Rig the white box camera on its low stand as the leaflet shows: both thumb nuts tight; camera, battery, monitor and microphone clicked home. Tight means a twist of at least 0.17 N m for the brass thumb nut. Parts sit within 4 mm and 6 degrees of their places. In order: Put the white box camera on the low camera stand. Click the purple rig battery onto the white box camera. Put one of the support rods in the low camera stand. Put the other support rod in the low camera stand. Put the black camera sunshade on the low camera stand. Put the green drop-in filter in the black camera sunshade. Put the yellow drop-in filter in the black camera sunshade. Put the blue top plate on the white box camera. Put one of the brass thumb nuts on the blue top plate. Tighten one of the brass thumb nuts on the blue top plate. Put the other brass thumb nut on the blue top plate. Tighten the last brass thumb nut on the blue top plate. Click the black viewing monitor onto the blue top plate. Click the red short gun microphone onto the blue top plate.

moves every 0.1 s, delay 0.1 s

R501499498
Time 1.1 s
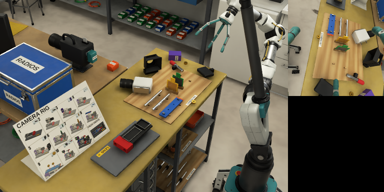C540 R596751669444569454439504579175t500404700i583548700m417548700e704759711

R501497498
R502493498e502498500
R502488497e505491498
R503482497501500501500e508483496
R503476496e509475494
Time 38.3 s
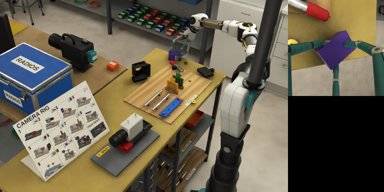C540 R558815743452588504462476589058t500462699i525514702m466520700e644732665

Rt500509498i484491494m511494498
Rt500508499
Ri485492496m509493498
R502499498500500498500i487493497
R501494498500500496500
R501486498499500493500e487492501
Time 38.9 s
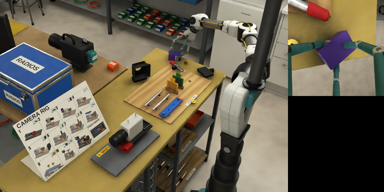C540 R558815743452588503462476589054t500464699i522513699m468520699e644732665

R499478498499500491500e482489502
R499470498499500490500t500508498i494496499m510492498e480486502
R497466498500500489500t500509498i501501501m510490497
R497465497500500489500t500507499i498499499m508490498
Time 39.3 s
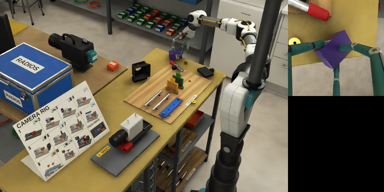C540 R558810743460592502460480590046t500464699i513507697m468520699e640728666

R498466497500500490500
R499472497499500492500
R499478498499500494500
R500486498
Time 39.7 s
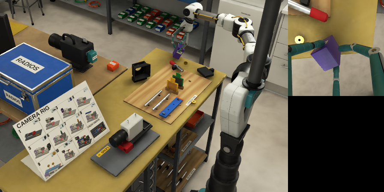C540 R558801743470595502458485590045t500464699i511506696m468519699e635724666

R500491498
R501495497
R501496497501500499500
hold
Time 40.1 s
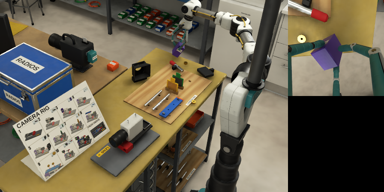C540 R558799743472596501458486590045t500464699i511506696m468519699e634724666

hold
hold
hold
hold
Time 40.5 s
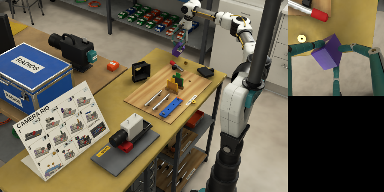C540 R558799743473596502458486590045t500464699i511506696m468519699e634724666

hold
R500497496
hold
hold
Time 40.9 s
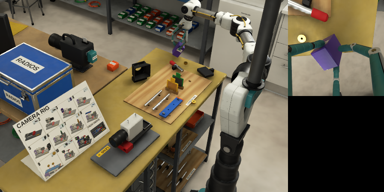C540 R558799743473596502458486590045t500464699i511506696m468519699e634724666

hold
hold
R500493492503497500500t500514497i492495497m516485496
R498489486506493500500t500524494i481489492m527479491
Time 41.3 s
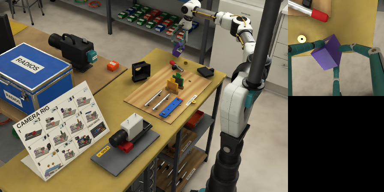C540 R558799743473596502458486590044t500464699i510506696m468519699e635724666

R494480473512486499500t500527493i480488491m530476489
R490473461518480498500t500529493i486492494m531472488
R486466449524474497500i488493495m531471488
R485462442527470496500m531470487e547493492
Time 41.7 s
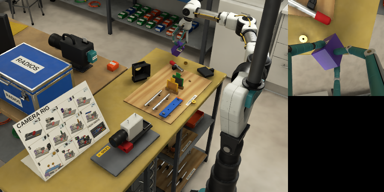C540 R556794736473596511445475580035t500466699i499500692m470521699e647722665

R484460438529467495500
R483459437529467494500
R483462435528466492500m530470488
R483465435527466490500
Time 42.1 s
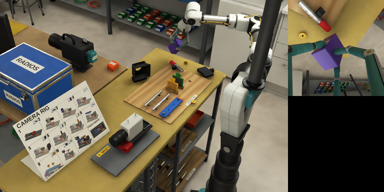C540 R551782719471591531421459546035t500466699i499500693m470521699e659721663

R482470433525465489500i489494495m529469488
R481475432523464487500
R480479430519464486500e495495501
R480482430516463486500e490494502
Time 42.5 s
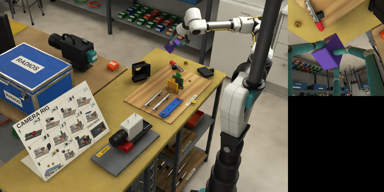C540 R545773700467584543407463501036t500466699i499500692m469520699e660720662

R480483430514462485500i490495495m530468487e487491503
R481484431512462485500e486490504
R481484431511461485500
R481483431510461486500i491496496
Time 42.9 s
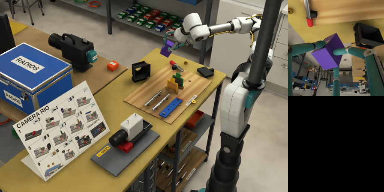C540 R539768678463583542411481459036t500466699i498500692m468520699e654717664

R480484431511460486500
R481484431511459487500
R481484432512459487500e471484502
R481484433513459488500i492497497m530467487e470481501
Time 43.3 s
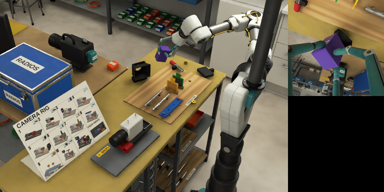C540 R532764657459584535435500424036t500466699i498500692m468520699e645713665

R481484434513459489500
R482484435513458490500
R482485436512458490500
R482484437512458491500
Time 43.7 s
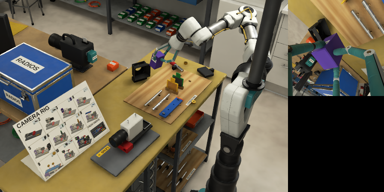C540 R526759636455585527476518405036t500466699i498500692m468520700e633706665

R482485437510458490500i493497498e466478494
R481485438508457490500
R481487439505457489500
R481491440503456489500
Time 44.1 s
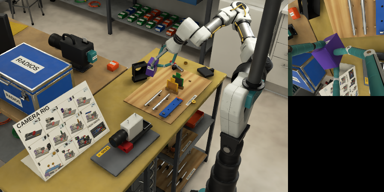C540 R520756616455588516523528407036t500467699i498501693m468520700e620699662

R480498440501456489500i494497498m529466486
R480505440500456489500
R479510439499457490500e454501488
R479513439498457491500e451504485
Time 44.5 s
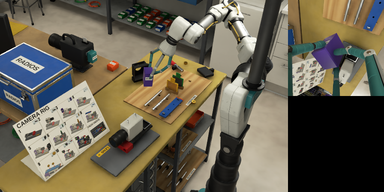C540 R514756597464593498566524429036t500467699i498501693m468520700e606697659

R479515440498458493500e450508483
R481517443498460494500e452513483
R484520453498467495500t499527493i495498498m530466486e459516485
R488523463498475497500e468518488
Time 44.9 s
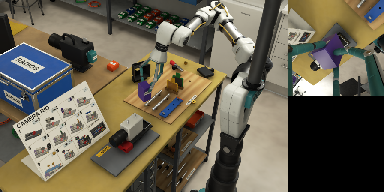C540 R509762578477596482592516465036t500466699i498501693m468519700e589699653

R493526477498484498500e481518494
R497528487
R500530494
R500531497500499501500
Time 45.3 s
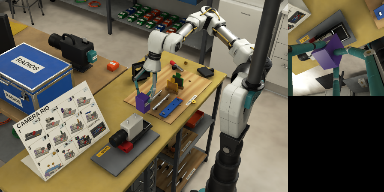C540 R507770570484596477598512482036t500466699i498501693m468519700e584705651

R501532498t499527493i496498499
R500531499
R501530499
R501527499
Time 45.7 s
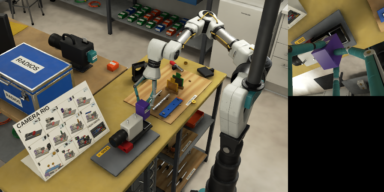C540 R506781570483596477598513482036t500466699i499501693m468519700e583711652

R501521498e501511502
R500514498
R500508498
hold
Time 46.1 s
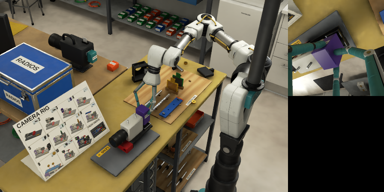C540 R507788570483596477598513482036t500466699i499501693m468519700e583714652

hold
Rt499527493i497498499m531467486
hold
hold
hold
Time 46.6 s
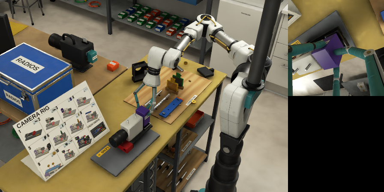C540 R506789570483596477598513482036t500466699i499501693m468520700e583714652

hold
R500499500
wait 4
R501499499499499501500
R501500499
R502502499498498501500
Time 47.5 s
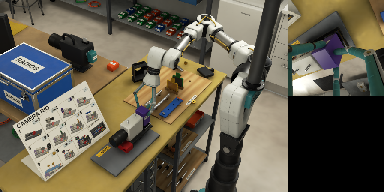C540 R506789570483596477598513483036t500466699i499501693m468520700e583715652

R502504499497497501500
R502505499
R501505499
R500504499
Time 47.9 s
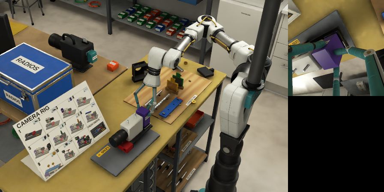C540 R507791570483595474598514485036t500466699i499501693m468520700e585717653

R500504498
R500505499
R501507499
R501510499
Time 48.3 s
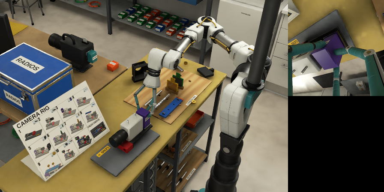C540 R507792570483595474598514485036t500466699i499501693m468520700e585718653

R501513499
R501515499
R501517499
hold
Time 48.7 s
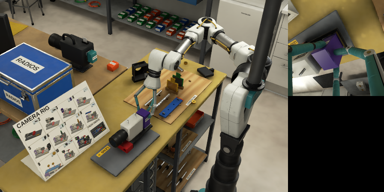C540 R507795571482595473598515485036t500466699i499501693m468519699e585720654

R501512499
Ri488492494m537479489
hold
hold
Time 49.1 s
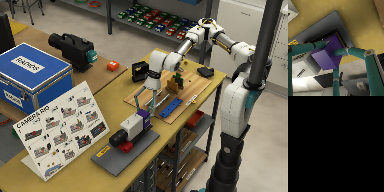C540 R507795570481594472598516485036t500467698i498501692m468520699e586721654

hold
R502508499
R501506499
R501501498
R501497498
R501495498
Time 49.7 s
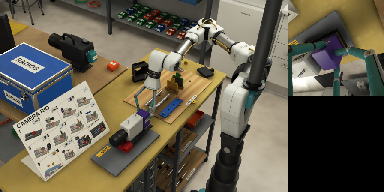C540 R507795570481594473598515485036t500467698i498501693m468521699e585720654

R501493498
Ri487491492m535476488
hold
hold
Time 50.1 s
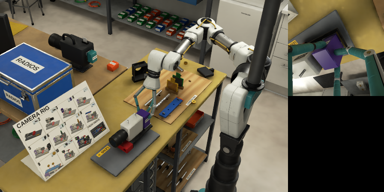C540 R506794570483595473598513484035t500468698i499501693m469522700e585719653

R501497499
R500500499t500520495i490493494m526481492
R500501499t500507499i496497498m509493498
R500501499500500500500t500499500i501500500m499500500
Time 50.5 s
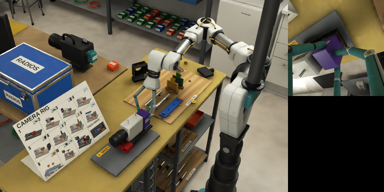C540 R506794570483595474598514484036t500467698i499502693m469522700e585720653

Rt500499500i501500500m499500500
Rt500498500i502501500m499500500
Rt500498500i502501500m499501500
Rt500494500i508504502m496502500
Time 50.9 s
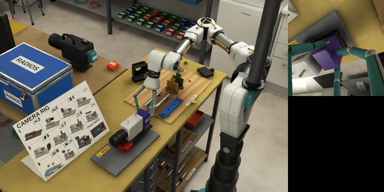C540 R506795570483595474598514484040t500465699i500503693m466523700e584720653

Rt500489501i522511505m490503500
R501499498t500488501i529515505m490503500
Rt500494500i527514503m495501499
Rt500499500i517509501m500499500
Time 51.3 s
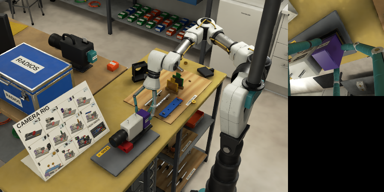C540 R507795570483595474598514484074t500452699i527516699m456527700e584720653

Rt500503500m503497500
Rm503497500
R500496499m503498500
R501493499e504493502
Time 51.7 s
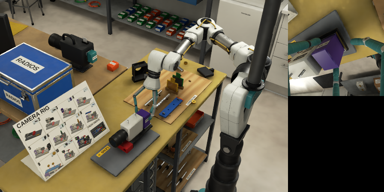C540 R507795570483595474598514484079t500454699i538522699m459524699e584720653

R501486500
R502480501
R503474502
R503469503
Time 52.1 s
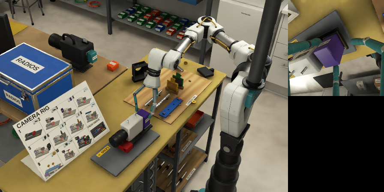C540 R507791571483595474598514484078t500455699i538522699m460523700e585716653

R503464503
R503461502
R502460501
R501460500
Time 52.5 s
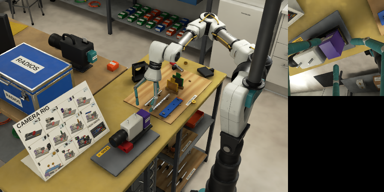C540 R508780572482595474598514484078t500455699i538522699m460523700e587710654

R501466499e504483499
R501474499e504486499
R501484498e502492499
Re502496500
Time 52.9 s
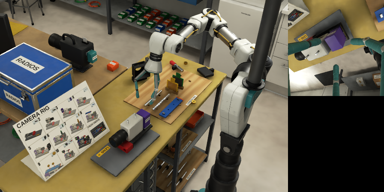C540 R508770572482595474598514484078t500455699i538522699m460523700e588706653

hold
hold
hold
B499503500
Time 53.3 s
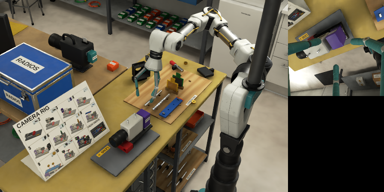C540 R508769572483595474598514484078t500455699i538522699m460523700e588705653

B497509500
B494519500
B490529500
B487538500
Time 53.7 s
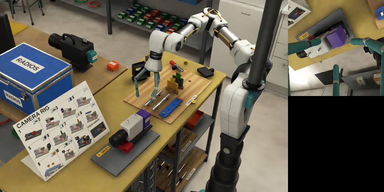C540 R507769568482595473598514484078t500455699i538522699m460523700e585705646

B484546500
R498499496500500500500 B482553500
B480559500
B479562500
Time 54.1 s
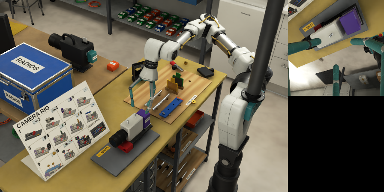C540 R500769547483595473598514485078t500455699i538522699m460523700e578705623

B477565500
B477566500
B477566500
B478564500
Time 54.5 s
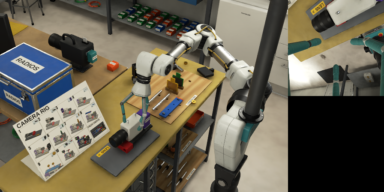C540 R492769518483595473598514484078t500455699i538522699m460523700e571705596

B479561500
B481556500
B483550500
B485543500
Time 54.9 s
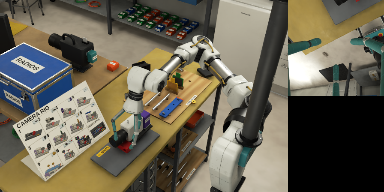C540 R485769493483595473598514484078t500455699i538522699m460523700e564705572

B488534500
B491524500
B495515500
hold
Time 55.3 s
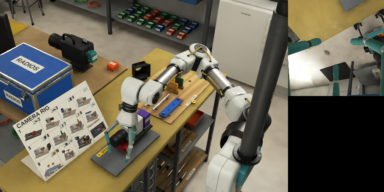C540 R481769479483595474598513485078t500455699i538522699m460523700e562705561

hold
hold
R502499500
hold
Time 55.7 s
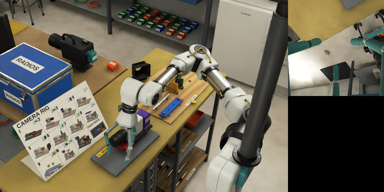C540 R481769480483595473598514484078t500455699i538522699m460523700e562705561

hold
R501499502501504500500
R504499509501509500500t500502500i499499500m502499500
R510498523502518500500t500505500i494496500m506496500
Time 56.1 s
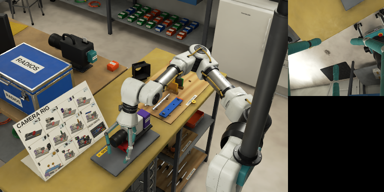C540 R481769480482595474598514483078t500455699i538522699m460523700e562705561

R515497535502526500500t500502500i498499500m502499500
R519497546502534501500t500504500i496498500m505497499
R522497552502538502500t500501500i499500500m501499500e550495517
R523498554502541503500i501500500
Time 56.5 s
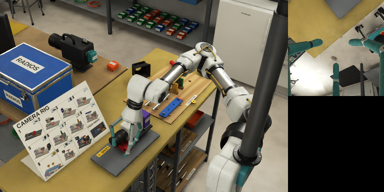C540 R485768492475595481589515457067t500460699i534520699m465520699e574704566

R523499554502543503500t500501500i499500500m501500500
R521502553501543504500i500500501m501500500
R520504552500544505500t500502500i498499500m502499500
R520507551498544505500t500505499i494496499m507496499
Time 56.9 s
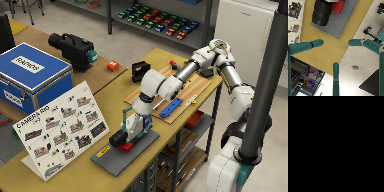C540 R491768511466594496560518422066t500461699i534520700m466520699e589705570

R520508552496544504500t500502500i498499500m501499500
R520508553494544504500t500504499i495497499m505497499e542511505
R520508554492544503500t500510499i488493498m511493498
R520509555491544503500t500501500i499499500m501499500
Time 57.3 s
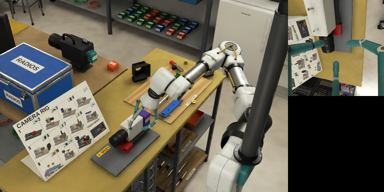C540 R497771528463593509516516403054t500466699i528516699m472516699e601708572

R520509555491544504500t500505500i495497500m506497500
R520509556491543504500t500497501i506503501m495503501
R520509557492543505500t500500501i502501501m498502501
R521509560492542506500i503502501
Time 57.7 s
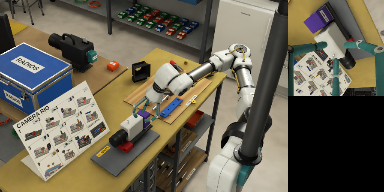C540 R503774547465592516469505405047t500469699i526515699m475515699e613713573

R522510562492542506500t500502500i499500500m501500500
R523510563492542507500t500505499i494497499m506496499e534511495
R523510564492542507500t500502500i499499500m501499500e531509495
R522510564492542507500t500504499i496497499m504497499e526507495
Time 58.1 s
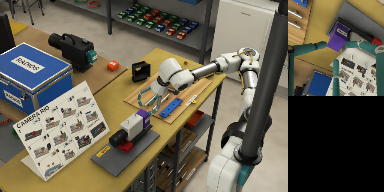C540 R510778567468592522430493428042t500472699i524514699m477514699e623717572

R522511564491542507500t500510498i488493497m512493497
R521515563490541506500t500501500i498499500m502499500
R520520561488541506500t500506499i492496499m508496499
R519527558486541504500t500497501i505503502m495503502
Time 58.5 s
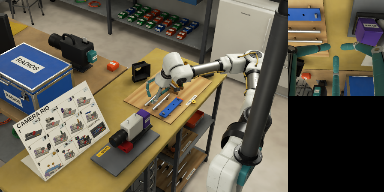C540 R517782588473593526407482467030t500477698i518510698m482510698e628719571

R518534555484541503500i504502502
R517539553483541503500t500497502
R517541552483540502500e488506503
R516540549485539501500
